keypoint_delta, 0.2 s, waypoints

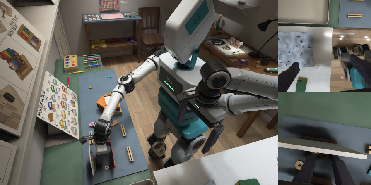R -194 882 469, -17 98 -5, -29 0 96, 36. L 203 509 368, 0 100 0, -45 0 89, 128. Base. Camera 912, 2 65 76, 100 -3 0

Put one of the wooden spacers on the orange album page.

R501507500488500534509500465 L500500500 B500500500
